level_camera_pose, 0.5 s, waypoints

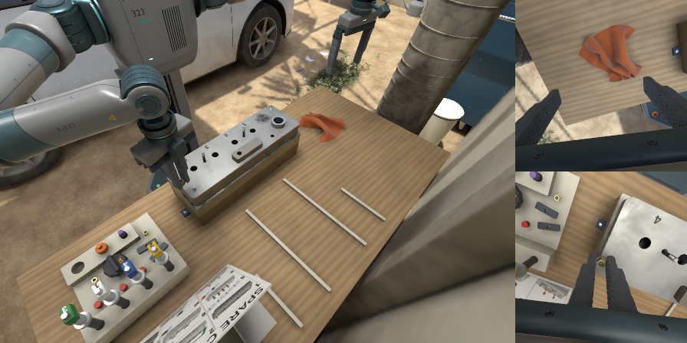R -188 503 355, -1 100 0, 53 0 85, 15. L 315 443 829, 0 100 0, -83 0 -56, 128. Base. Camera 1482, 1 79 61, 100 -1 0
R453626339499600500553500585015 L579611457500600500417500444128 B500500500

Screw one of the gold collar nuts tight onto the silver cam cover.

R459622339500600500531500595000 L579611457500600500417500445128
